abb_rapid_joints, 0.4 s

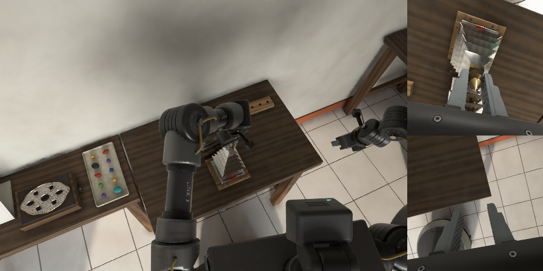R joints 106 68 -115 124 -63 -14 -49, 477 -399 1053, 35 8 -93, 20 -98 0, 36. L joints 110 -8 -134 83 -45 25 -158, 547 13 1026, 0 0 -100, -31 95 0, 20. Torso joints 847. Base. Camera 39 190 2095, 47 -6 -88, -17 -99 -2
T_ROB_R: MoveAbsJ [106.4,67.9,-114.7,124.0,-63.0,-14.1,-48.8], vmax, fine, tool0;
T_ROB_R: g_MoveTo 35.9;
T_ROB_L: MoveAbsJ [110.5,-8.4,-134.5,83.2,-44.5,25.1,-158.0], vmax, fine, tool0;
T_ROB_L: g_MoveTo 20.0;
Set_torso [846.9];
Set_base [0.0,0.0,0.0];

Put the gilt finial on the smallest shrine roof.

T_ROB_L: MoveAbsJ [110.5,-8.4,-134.4,83.2,-44.5,25.1,-157.9], vmax, fine, tool0;
T_ROB_L: g_MoveTo 35.0;
Set_base [-0.1,0.0,0.0];
